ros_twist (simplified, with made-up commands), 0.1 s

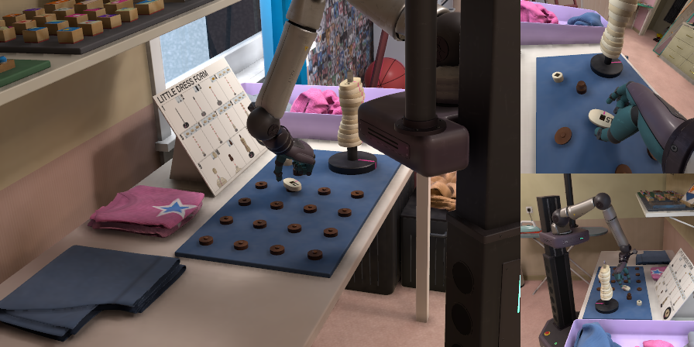R 512 157 59, 41 2 -91, 4 -100 0, 37, tips 15 11 124, 15 82 126, 6 44 74, -10 41 66, -21 39 60. Base. Camera -1131 863 783, 87 -33 -37, -38 -92 -7

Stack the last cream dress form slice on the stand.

twist: {linear: {x: 0.002, y: 0.004, z: -0.089}, angular: {x: 0.00, y: 0.00, z: 0.00}}
gripper: {position: 0.030}
thumb: {thumb_x: 0.000, thumb_y: 0.024, thumb_z: 0.000}
index: {index_x: 0.000, index_y: -0.026, index_z: 0.000}
middle: {middle_x: 0.000, middle_y: 0.000, middle_z: 0.000}
ring: {ring_x: 0.000, ring_y: 0.000, ring_z: 0.000}
little: {little_x: 0.000, little_y: 0.000, little_z: 0.000}
cmd_vel: {linear: {x: 0.000, y: 0.000}, angular: {z: 0.00}}
